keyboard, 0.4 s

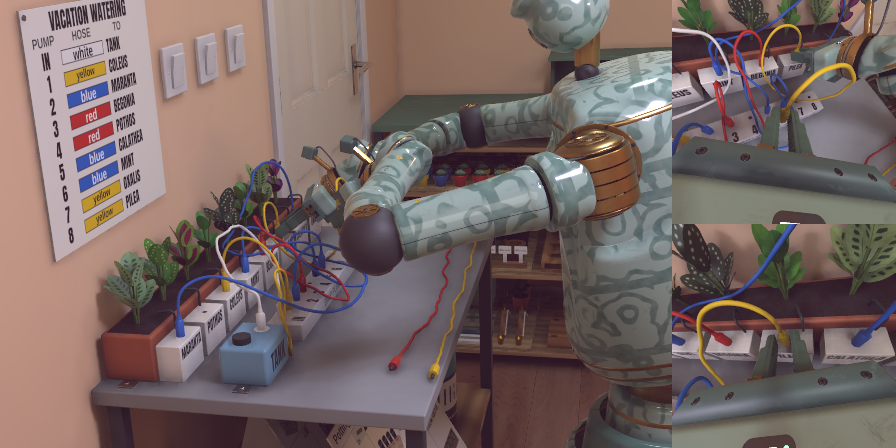R -135 552 1811, -81 59 5, 5 0 100, 19. L -18 490 1643, -51 62 59, 75 -2 66, 12. Base. Camera 632, -2 29 96, 100 6 0

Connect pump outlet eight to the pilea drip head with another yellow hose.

R> d46 r49 w3 L> d2 f1 w5 x12
